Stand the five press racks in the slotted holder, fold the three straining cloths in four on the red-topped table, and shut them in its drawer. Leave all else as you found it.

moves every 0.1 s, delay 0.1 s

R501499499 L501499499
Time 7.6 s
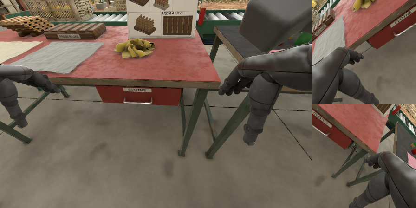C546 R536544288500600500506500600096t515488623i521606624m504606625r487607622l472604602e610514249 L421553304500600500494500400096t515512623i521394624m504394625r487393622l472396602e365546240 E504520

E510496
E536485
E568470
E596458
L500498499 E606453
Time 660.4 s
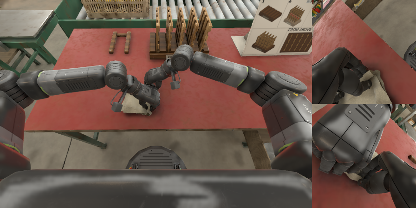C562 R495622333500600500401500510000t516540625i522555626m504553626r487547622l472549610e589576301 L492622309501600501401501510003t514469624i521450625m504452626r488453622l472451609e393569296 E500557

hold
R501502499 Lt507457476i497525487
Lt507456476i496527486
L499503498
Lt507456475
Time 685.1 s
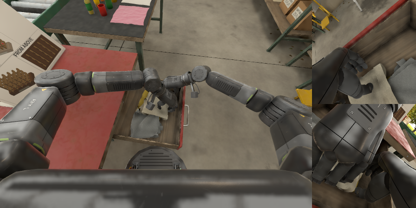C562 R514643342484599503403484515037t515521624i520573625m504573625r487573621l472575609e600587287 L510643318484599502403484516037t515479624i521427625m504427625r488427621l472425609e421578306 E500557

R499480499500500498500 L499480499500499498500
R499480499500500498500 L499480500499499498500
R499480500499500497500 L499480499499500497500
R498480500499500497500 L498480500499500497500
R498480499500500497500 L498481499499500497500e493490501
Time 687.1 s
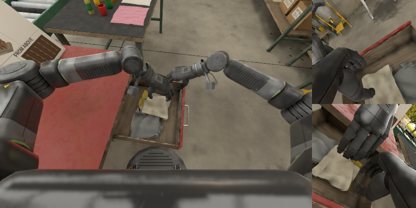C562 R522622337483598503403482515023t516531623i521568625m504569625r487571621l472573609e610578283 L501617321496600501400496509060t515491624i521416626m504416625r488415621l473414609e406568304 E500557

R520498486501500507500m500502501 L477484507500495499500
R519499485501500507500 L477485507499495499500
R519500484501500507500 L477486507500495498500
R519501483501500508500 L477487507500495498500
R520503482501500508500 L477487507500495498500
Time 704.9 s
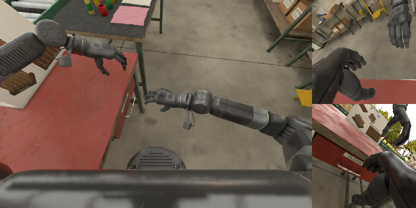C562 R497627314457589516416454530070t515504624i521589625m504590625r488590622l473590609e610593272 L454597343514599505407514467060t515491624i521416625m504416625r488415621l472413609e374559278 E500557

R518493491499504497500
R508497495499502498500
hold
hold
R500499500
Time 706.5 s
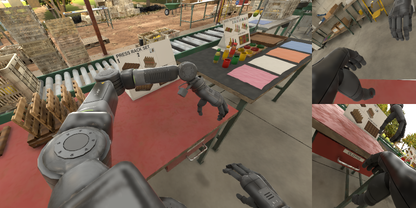C542 R564631271490591541478458588070t515504624i521589625m504590625r488590622l473590609e594597155 L560604329512599492418514555060t515491624i521416625m504416625r488415621l472413609e459566354 E553539

E603465
E571476
hold
hold
hold
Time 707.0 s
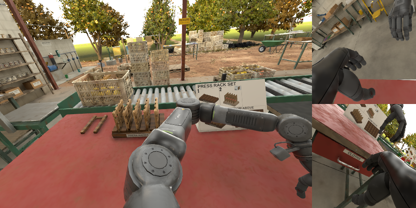C529 R576636230512591540526458587070t515504624i521589625m504590625r488590622l473590609e543602114 L602609282506599487457514589060t515491624i521416625m504416625r488415621l472413609e528571355 E584529

hold
hold
hold
hold
hold
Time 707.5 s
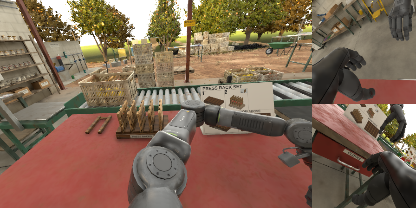C529 R576637228513591540528458586070t515504624i521589625m504590625r488590622l473590609e541602114 L603609280506599487459514590060t515491624i521416625m504416625r488415621l472413609e531571354 E585529

hold
hold
hold
hold
hold
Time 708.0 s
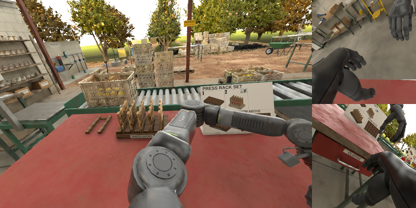C529 R576637228513591540528458586070t515504624i521589625m504590625r488590622l473590609e541602114 L603609280506599487459514590060t515491624i521416625m504416625r488415621l472413609e531571354 E585529

done
